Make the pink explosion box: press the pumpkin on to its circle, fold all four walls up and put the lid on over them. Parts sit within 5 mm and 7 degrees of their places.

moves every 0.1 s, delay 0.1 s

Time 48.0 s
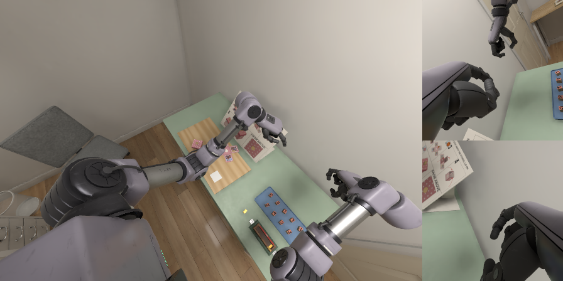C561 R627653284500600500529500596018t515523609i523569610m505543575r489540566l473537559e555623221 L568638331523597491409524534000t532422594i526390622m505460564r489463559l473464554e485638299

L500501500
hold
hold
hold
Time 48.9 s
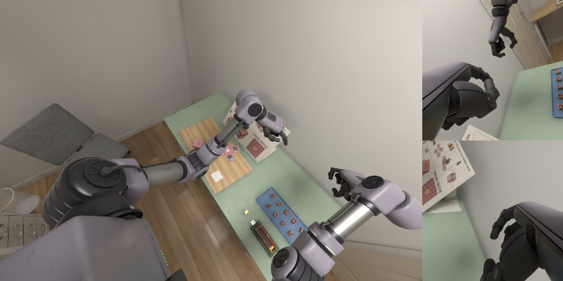C560 R624647285500600500527500596018t515523609i523569610m505543575r489540566l473537559e553619222 L564633331523597492409524532000t532422594i526390622m505460564r489463559l473464554e482634299

B468528554
B463532563
B459534568
B457536571
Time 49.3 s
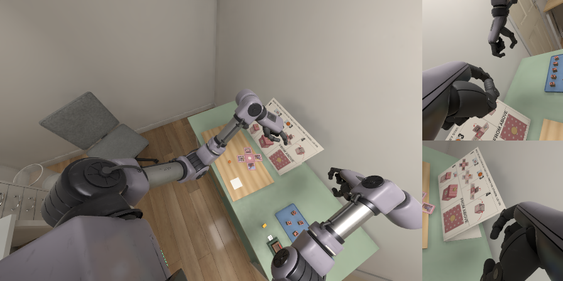C560 R617648293499600500525500597018t515523609i523569610m505543575r489540566l473537559e548620228 L557634338523597492408524531000t532422594i526390622m505460564r489463559l473464554e476635304

B457536572
B458536571
B460533567
B464530560
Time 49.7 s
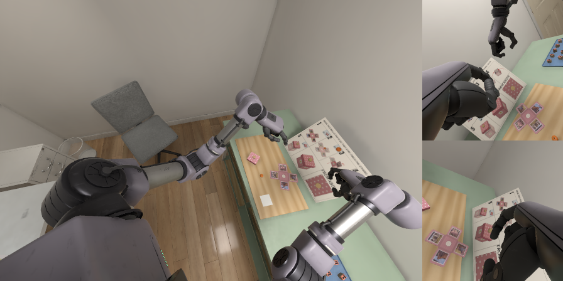C560 R619648289499600500526500597018t515523609i523569610m505543575r489540566l473537559e550620224 L559634334523597492408524532000t532422594i526390622m505460564r489463559l473464554e478635301

B471525549
B479519536
B486513525
B494505511
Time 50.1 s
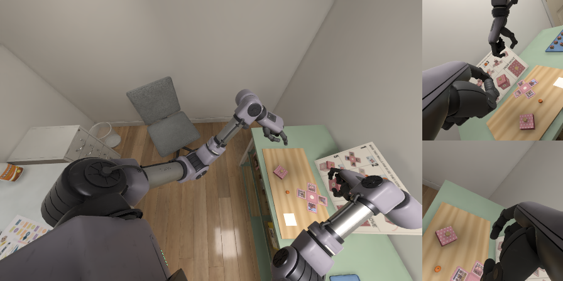C560 R623648285500600500528500596018t515523609i523569610m505543575r489540566l473537559e552620222 L564634331523597491409524533000t532422594i526390622m505460564r489463559l473464554e481635300

R503499499
hold
hold
hold
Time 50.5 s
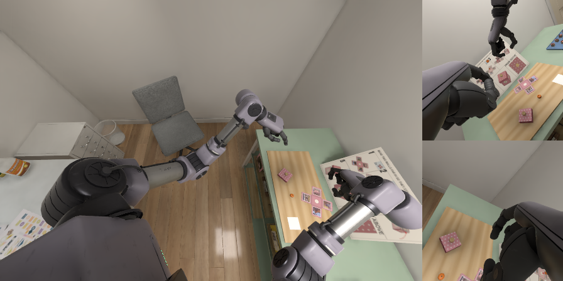C559 R625648284500600500529500596018t515523609i523569610m505543575r489540566l473537559e554620221 L566634331523597491409524534000t532422594i526390622m505460564r489463559l473464554e483635300

hold
hold
R500502500 L500502500
R500506500e500506500 L500506500e500506500
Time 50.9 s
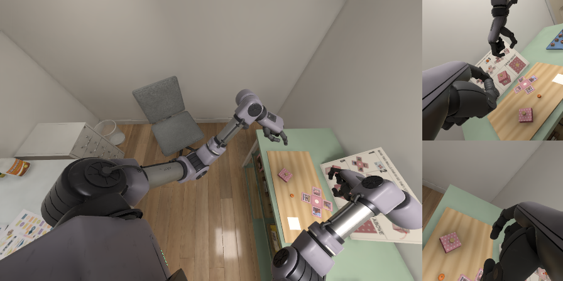C559 R625648284500600500529500596018t515523609i523569610m505543575r489540566l473537559e554620221 L566634331522597491409524534000t532422594i526390622m505460564r489463559l473464554e483635300

R500511500e500512500 L500511500e500512500
R500515500e500516500 L500515500e500516500
R500518500e500519500 L500519500e500519500
R500523500e500521500 L500523500e499521499
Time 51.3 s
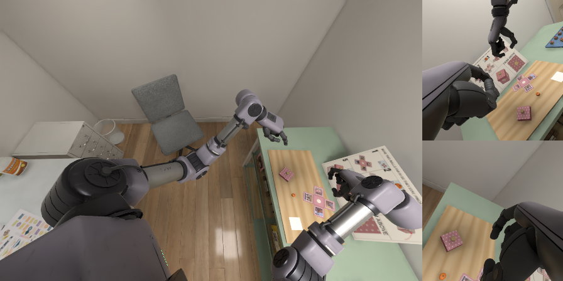C560 R626651287500600500526500596018t515523609i523569610m505543575r489540566l473537559e556622223 L566637332523597492408524532000t532422594i526390622m505460564r489463559l473464554e484637299

R500526500e499522499 L500525500e498522499
R500525500e499522499 L500524500e499522499
R500521500e500521500 L500522500e499521500
R500519500e500520500 L500521500e500521500
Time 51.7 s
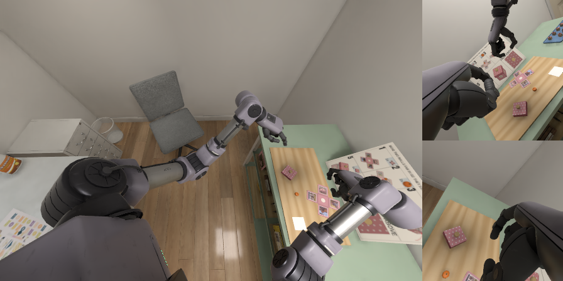C560 R625653283500600500529500596018t515523609i523569610m505543575r489540566l473537559e554622220 L566638330522597491409524534000t532422594i526390622m505460564r489463559l473464554e483637298

R500520500e500521500 L500521500e500521500
R500521500e500521500 L500521500e500521500
R500521500e500521500 L500521500e500521500
R500520500e500520500 L500519500e500520500
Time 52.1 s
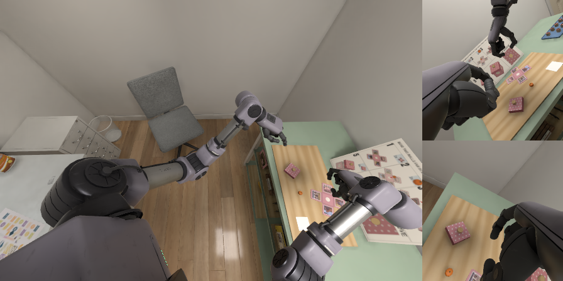C560 R622656284500600500529500596018t515523609i523569610m505543575r489540566l473537559e550625221 L563641331522597491409524534000t532422594i526390622m505460564r489463559l473464554e480640299

R500518500e500519500 L500518500e500519500
R500519500e500519500 L500519500e500519500
R500520500e500520500 L500520500e500520500
R500521500e500520500 L500521500e500521500
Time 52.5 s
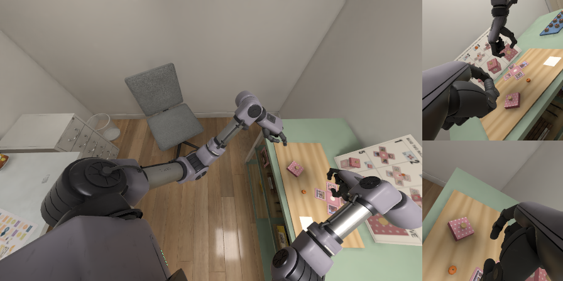C560 R623654280500600500529500596018t515523609i523569610m505543575r489540566l473537559e551624217 L564640327522597491409524534000t532422594i526390622m505460564r489463559l473464554e481639295

R500520500e500520500 L500520500e500520500
R500519500e500520500 L500519500e500520500
R500518500e500520500 L500518500e500520500
R500520500e500520500 L500520500e500521500
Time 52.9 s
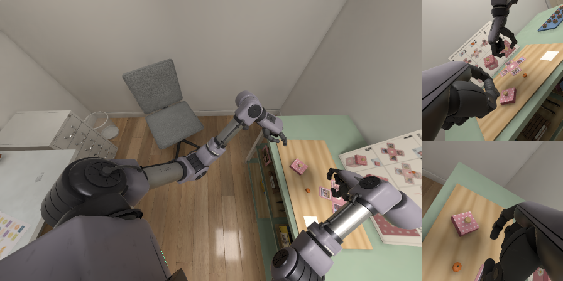C560 R625653283500600500529500596018t515523609i523569610m505543575r489540566l473537559e553622220 L566638330522597491409524534000t532422594i526390622m505460564r489463559l473464554e483637299

R500521500e500521500 L500521500e500521500
R500521500e500520500 L500521500e500520500
R500521500e500521500 L500521500e500521500
R500520500e500521500 L500521500e500521500
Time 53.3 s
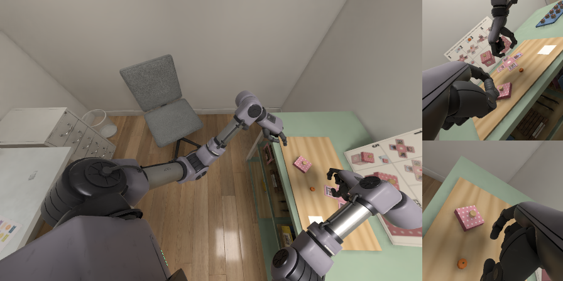C559 R624654286500600500529500596018t515523609i523569610m505543575r489540566l473537559e552623223 L565640333522597491409524534000t532422594i526390622m505460564r489463559l473464554e482638301

R500518500e500520500 L500518500e500520501
R500515500e501519501 L500514500e502519502
R500510500e501514501 L500510500e501514501
R500504500
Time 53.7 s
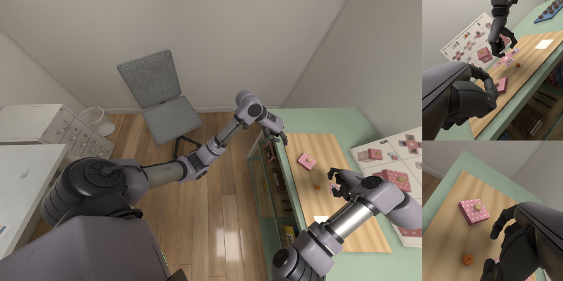C560 R625649283500600500528500596018t515523609i523569610m505543575r489540566l473537559e554619220 L566634329522597491409524534000t532422594i526390622m505460564r489463559l473464554e483634298

hold
L500501500
hold
hold
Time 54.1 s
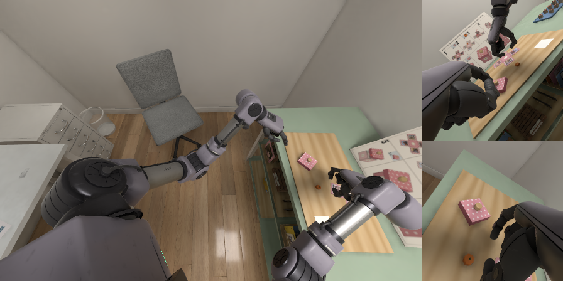C560 R625649283500600500528500596018t515523609i523569610m505543575r489540566l473537559e554621221 L567635330522597491409524534000t532422594i526390622m505460564r489463559l473464554e484636299

R500503500
R499513501
R498524501
R496529501
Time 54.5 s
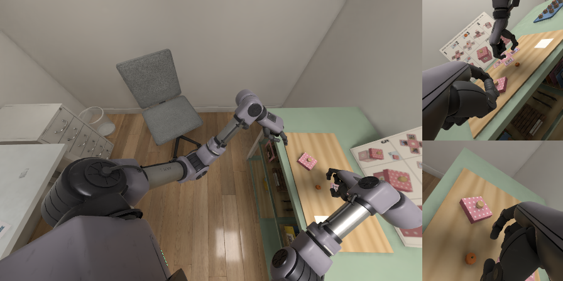C560 R625653283500600500529500596018t515523609i523569610m505543575r489540566l473537559e554622220 L567635330523597491409524534000t532422594i526390622m505460564r489463559l473464554e484636299

R497529501500499500500
R498523501
R500516500500500499500
R500512500
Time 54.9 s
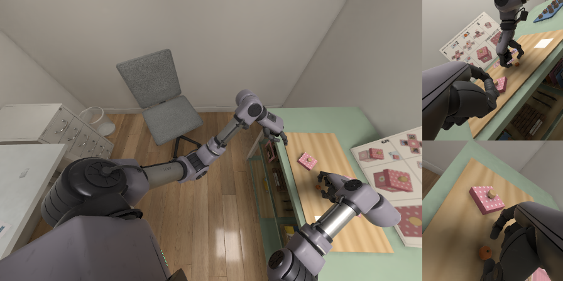C560 R624664284499600500528500596018t515523609i523569610m505543575r489540566l473537559e552625219 L567636330522597491409524534000t532422594i526390622m505460564r489463559l473464554e484636299

R499512500
hold
R500503500
hold
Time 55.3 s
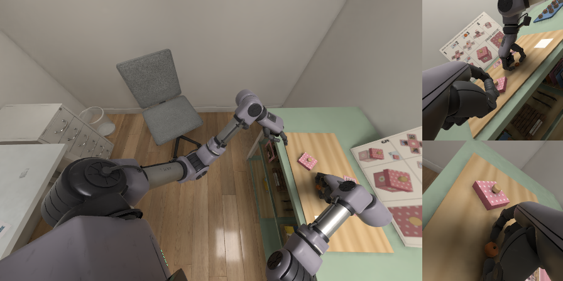C560 R624668284500600500528500596018t515523609i523569610m505543575r489540566l473537559e551626219 L567636330522597491409524534000t532422594i526390622m505460564r489463559l473464554e484636299

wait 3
R500499500t500504500i499496500
Rt500505500i499495500
Ri499495500
Ri499495500
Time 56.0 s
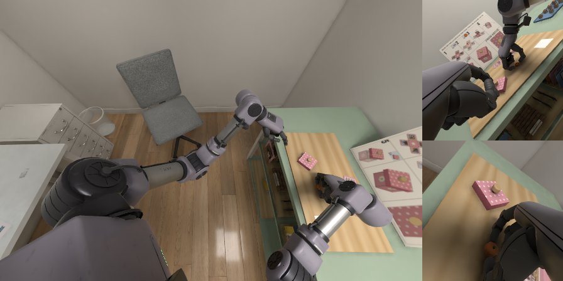C560 R624668284500600500528500596014t515526609i523566610m505543575r489540566l473537559e551626219 L567636330522597491409524534000t532422594i526390622m505460564r489463559l473464554e484636299

R500499500t500501500i499495500
Rt500502500i499495500
Rt500503500i500499500
Rt500500499i500499499
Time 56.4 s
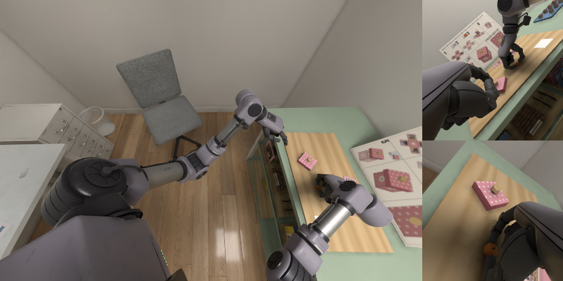C560 R624668284500600500528500596009t515528609i522560610m505543575r489540566l473537559e551625219 L567636330522597491409524534000t532422594i526390622m505460564r489463559l473464554e484636299

Rt501502498i500496497m500500498r500500499l500500499
Rt501503498i500495497m500500497r500500497l500500497
Rt501504499i500495498m500500497
Rm500500497r500500497l500500497
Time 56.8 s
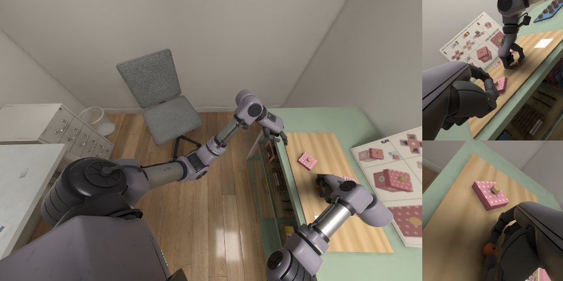C560 R624668284500600500528500596008t515529608i522559609m505544573r489540565l473537558e551625219 L567636330522597491409524534000t532422594i526390622m505460564r489463559l473464554e484636299

Rm500500497r500500497l500500498
Rm500500497l500500498
Rt501504499m500500497r500500497l500501498
hold
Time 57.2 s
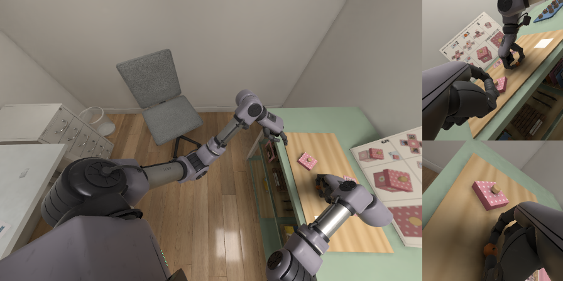C560 R624668284500600500528500596007t515529608i522559609m505544569r489540561l473537555e551625219 L567636330522597491409524534000t532422594i526390622m505460564r489463559l473464554e484636299

Rm500500497r500501498l500501498
R500497500
R500492500
R500486501m500501499r500501499l500501499
R501483505
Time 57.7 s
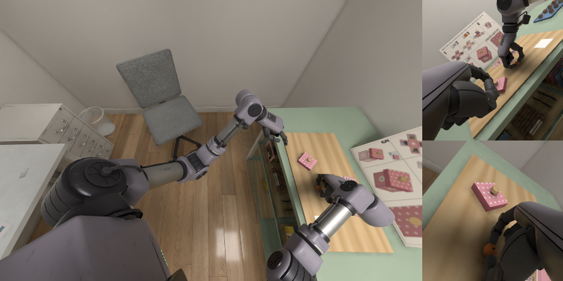C560 R624666284500600500528500596007t515529608i522559609m505544565r488541558l473539553e551625219 L567636330522597491409524534000t532422594i526390622m505460564r489463559l473464554e484636299

R501486519
R502491532
R501495534
R501498524500500500500
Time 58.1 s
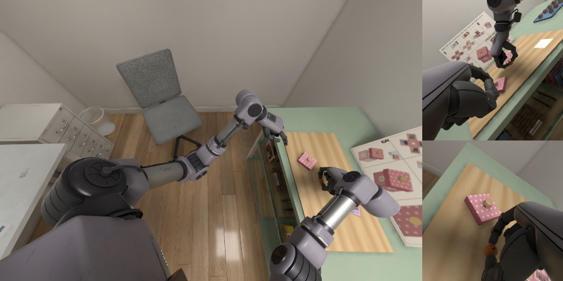C560 R624661292500600500528500596008t515529608i522559609m505545565r488542558l472540552e553618224 L567636330522597491409524534000t532422594i526390622m505460564r489463559l473464554e484636299

R500500513
hold
hold
hold
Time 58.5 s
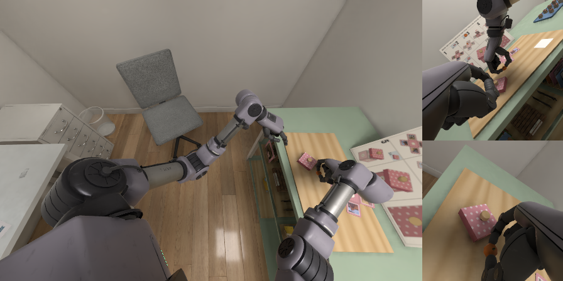C560 R625660298500600500528500596008t515529608i522559609m505545565r488542558l472540552e555612228 L567636330522597491409524534000t532422594i526390622m505460564r489463559l473464554e484636299

hold
hold
R501500500
hold
R501500500
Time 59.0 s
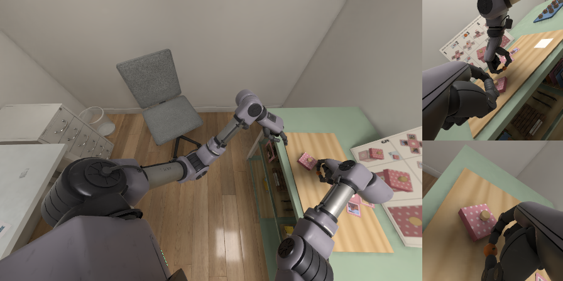C560 R625660298500600500528500596008t515529608i522559609m505545565r488542558l472540552e555612228 L567636330522597491409524534000t532422594i526390622m505460564r489463559l473464554e484636299

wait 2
B501500499
B507504490
B517510474
B527516457
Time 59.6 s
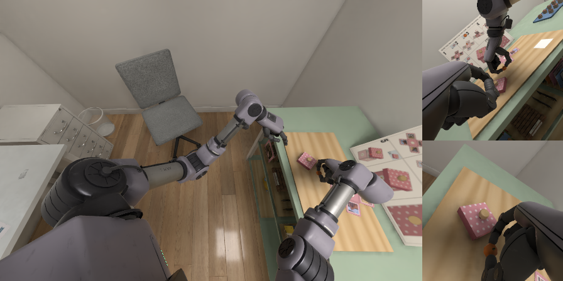C560 R625660298500600500528500596008t515529608i522559609m505545565r488542558l472540552e556612228 L567636329522597491409524535000t532422594i526390622m505460564r489463559l473464554e485636299

B536521444
B540523438
B539522440
B534519448
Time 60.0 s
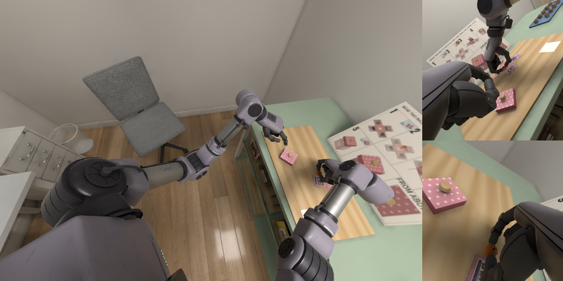C560 R626660297500600500530500595008t515529608i522559609m505545565r488542558l472540552e555612228 L569635330522597491410524536000t532422594i526390622m505460564r489463559l473464554e486636300

B525514461
B513507479
hold
hold
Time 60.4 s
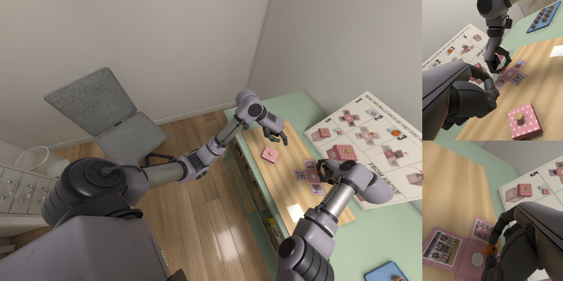C560 R627659298500600500528500596008t515529608i522559609m505545565r488542558l472540552e557611227 L569634329522597491409524534000t532422594i526390622m505460564r489463559l473464554e486635298

hold
hold
hold
hold
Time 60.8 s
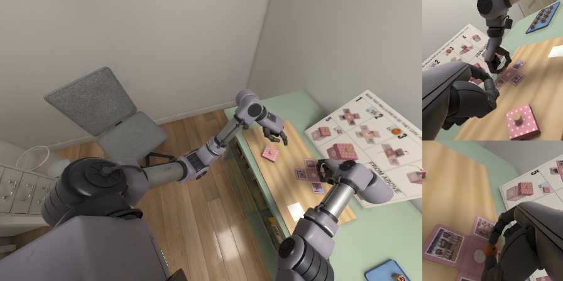C560 R624658301500600500528500596008t515529608i522559609m505545565r488542558l472540552e554610230 L565634332522597491409524535000t532422594i526390622m505460564r489463559l473464554e483634302

hold
R499509500
R499517501
R499516500
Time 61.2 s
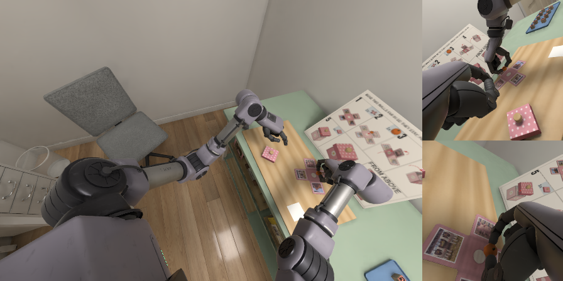C560 R623660301500600500528500596008t515529608i522559609m505545565r488542558l472540552e554610230 L566634332522597491409524535000t532422594i526390622m505460564r489463559l473464554e483634302

R500511500
R500509500
R500506500
R500504500t500505498i500496499
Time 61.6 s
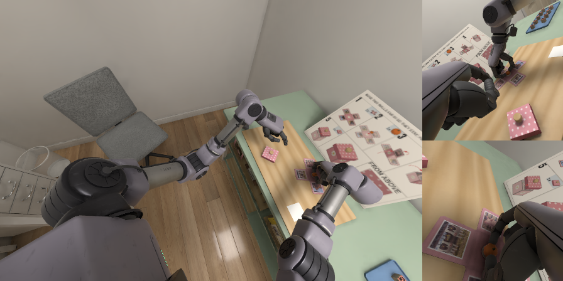C560 R623665301500600500528500596008t515529608i522559609m505545565r488542558l472540552e554610230 L565634332522597491409524535000t532422594i526390622m505460564r489463559l473464554e483634302

R500502500
R500499500
R500496500
R500494500
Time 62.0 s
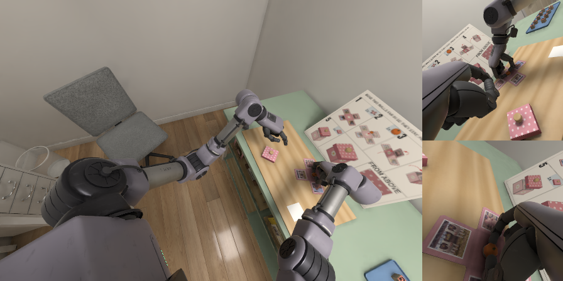C560 R623666301500600500528500596008t515529608i522559610m505545565r488542558l472540552e554610230 L565634332522597491409524535000t532422594i526390622m505460564r489463559l473464554e483634302

R500492500
R500486500
R500481500
R500480500
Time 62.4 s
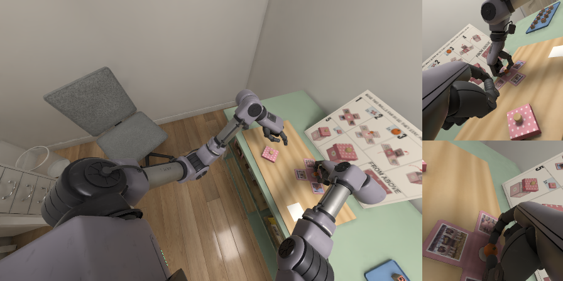C560 R623662301500600500528500596007t514529608i522559610m505545565r488542558l472540552e554610230 L565634332522597491409524535000t532422594i526390622m505460564r489463559l473464554e483634302

R500481500
R500487500
hold
hold
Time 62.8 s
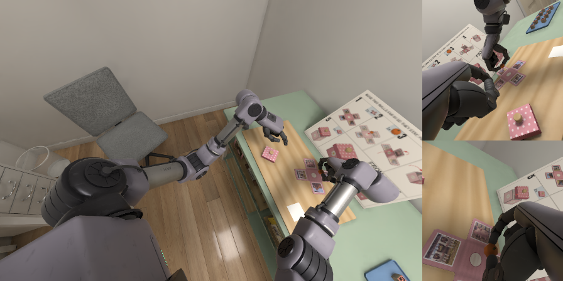C560 R623654301500600500528500596007t514529608i522559610m505545565r488542558l472540552e553610231 L565634332522597491409524535000t532422594i526390622m505460564r489463559l473464554e483634302

hold
hold
R500500500
R499500500
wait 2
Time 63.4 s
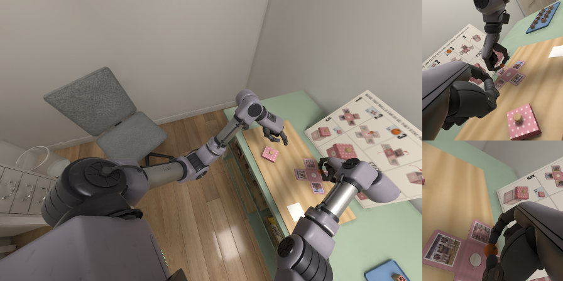C560 R623654301500600500528500596007t514529608i522559610m505545565r488542558l472540552e553610231 L565634332522597491409524535000t532422594i526390622m505460564r489463559l473464554e483634302

hold
R501513500
R501525501t502504499i500495497
R500526500
R500520500
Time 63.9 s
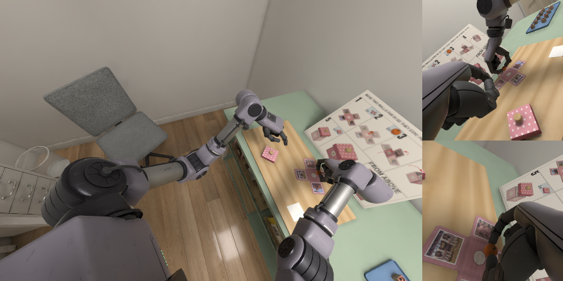C560 R623660301499600500528500596007t515529608i522559610m505545565r488542558l472540552e554610231 L565634332522597491409524535000t532422594i526390622m505460564r489463559l473464554e483634302

R501514500
R501509500
R500504500
hold
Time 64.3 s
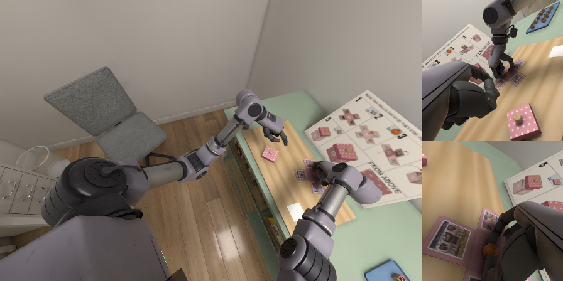C560 R623666301500600500528500596008t515529608i522558609m505545565r488542558l472540552e555609230 L565634332522597491409524535000t532422594i526390622m505460564r489463559l473464554e483634302

R499499500
R499496500
R500494500
R500491500
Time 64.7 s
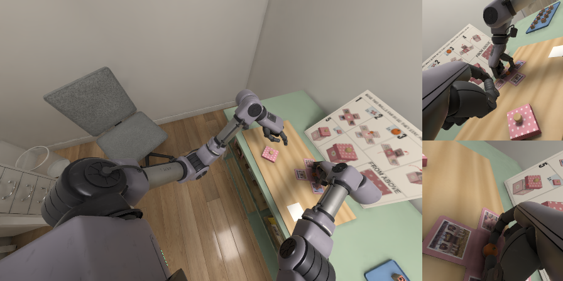C560 R623665301500600500528500596008t515529608i522558609m505545565r488542558l472540552e554609230 L565634332522597491409524535000t532422594i526390622m505460564r489463559l473464554e483634302

R500487500
R500482500
R500479500
R500480500
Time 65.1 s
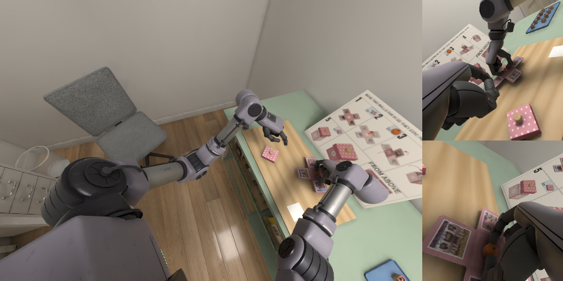C560 R623660301500600500528500596008t515529608i522558609m505545565r488542558l472540552e554610230 L565634332522597491409524535000t532422594i526390622m505460564r489463559l473464554e483634302

R500487500
R500496500
hold
hold
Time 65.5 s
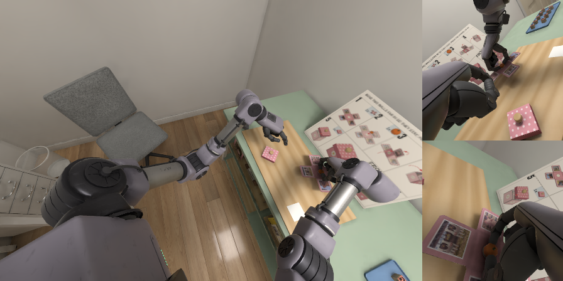C560 R623654301500600500528500596008t515529608i522558609m505545565r488542558l472540552e554609231 L565634332522597491409524535000t532422594i526390622m505460564r489463559l473464554e483634302

R495500498500492500500
R490500495500485500500
R488500493500483500500
R487500493500482500500
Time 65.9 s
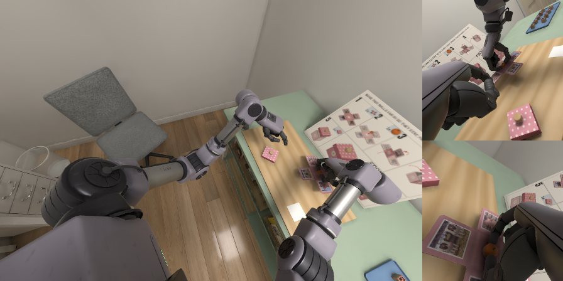C560 R620654300500600500514500599008t515529608i522558609m505545565r488542558l472540552e554610230 L565634332522597491409524535000t532422594i526390622m505460564r489463559l473464554e483634302

R487500494500482501500
R488500494500482501500
R488499494500482500500
R488500494500482500500
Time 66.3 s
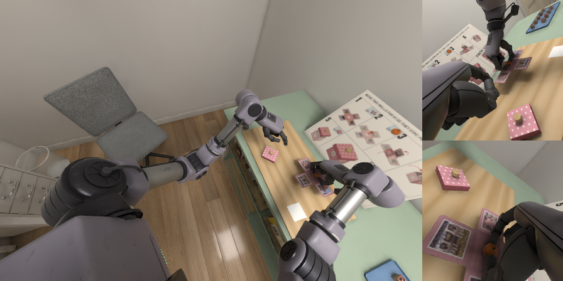C560 R615654297500600500486500599008t515529608i522558609m505545565r488542558l472540552e555611229 L565634332522597491409524535000t532422594i526390622m505460564r489463559l473464554e483634302

R489502494500482501500
R490503495500483501500
R491506496499486501500
R492511496499490501500
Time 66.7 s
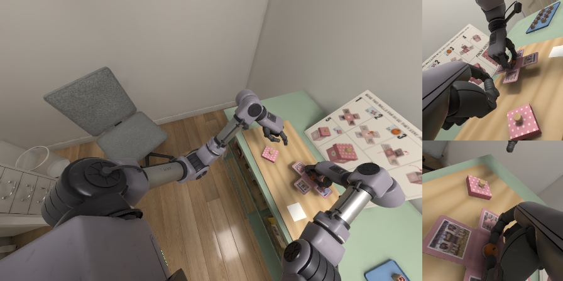C560 R610655295500600500461500592008t515529608i522558609m505545565r488542558l472540552e556609228 L565634332522597491409524535000t532422594i526390622m505460564r489463559l473464554e483634302

R495519498500495500500
R498525499
R499521500
R500512500
